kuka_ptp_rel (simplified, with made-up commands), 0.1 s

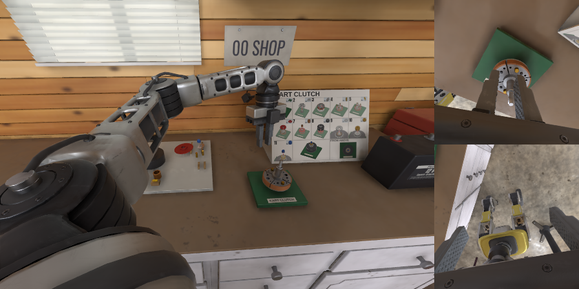R joints 137 27 -84 87 -46 116 -107, 325 -104 433, 0 0 -100, 0 -100 0, 110. L joints 95 53 -86 78 99 -97 98, 504 317 161, -3 -13 -99, 95 -32 1, 21. Torso joints 450. Base. Head 50 33. Camera 97 68 444, 54 64 -54, 77 -64 0

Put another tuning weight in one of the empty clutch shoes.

R: PTP_REL {A1 0.01, A2 0.04, A3 0.01, A4 0.05, A5 0.01, A6 -0.01, A7 0.02}
L: PTP_REL {A1 -0.63, A2 2.45, A3 0.27, A4 -0.38, A5 -0.74, A6 -0.94, A7 -10.00}
